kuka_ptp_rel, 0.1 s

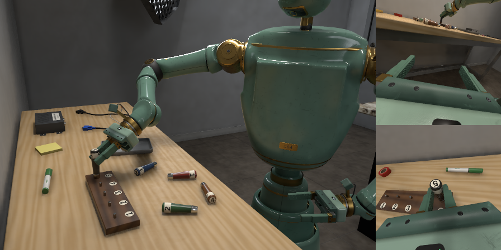R joints 33 78 -50 111 23 -61 -74, 529 -502 942, 78 -36 -50, -42 -91 -1, 23. L joints -13 28 -27 101 136 -46 72, 297 58 796, 38 -92 -7, -92 -38 -3, 110. Torso joints 332. Camera 1162 51 1314, -88 -37 -31, -39 92 2

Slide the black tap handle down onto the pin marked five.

R: PTP_REL {A1 0.02, A2 0.16, A3 0.07, A4 0.27, A5 0.18, A6 -0.19, A7 0.04}
R: GRIP(43.6)
L: PTP_REL {A1 -0.08, A2 0.01, A3 0.06, A4 0.02, A5 0.08, A6 -0.08, A7 -0.07}
